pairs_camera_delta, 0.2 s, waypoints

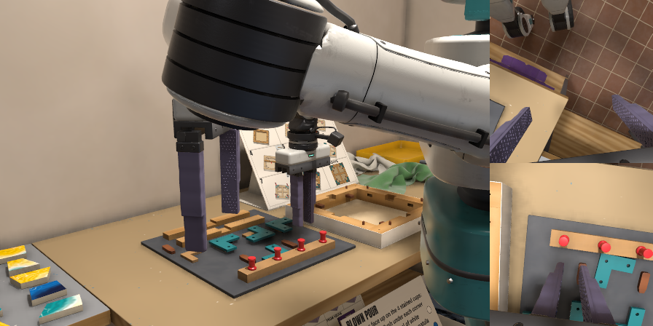R 133 127 1136, 3 97 23, -77 16 -61, 24. L -38 74 641, 2 97 23, -26 22 -94, 128. Base. Camera 458, -2 -97 -23

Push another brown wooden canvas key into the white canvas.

R: position x=-21 y=+17 z=-4 rotation rx=-0.2 ry=-1.5 rz=+0.5 | L: position x=+0 y=+0 z=+0 rotation rx=+0.1 ry=+0.0 rz=-0.1 | base forward=+0 left=+0 turn_left=+0.0
